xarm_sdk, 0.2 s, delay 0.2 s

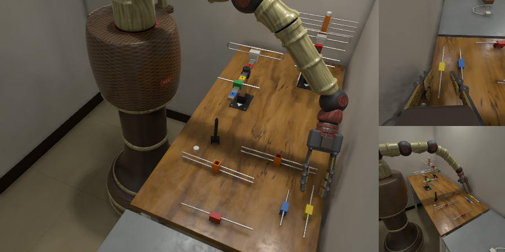R 874 32 68, 32 -60 -73, -88 -48 0, 46. Base. Camera 1010 -637 851, -53 51 -68, 69 72 0
arm.set_servo_cartesian([874.4, 32.0, 68.0, 179.8, -43.0, -61.3])
arm.set_gripper_position(295)
base.move(0.0, 0.0, 0.0)

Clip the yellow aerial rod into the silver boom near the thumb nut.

arm.set_servo_cartesian([882.6, 15.6, 50.7, 179.6, -43.0, -61.2])
base.move(0.0, 0.1, 0.0)
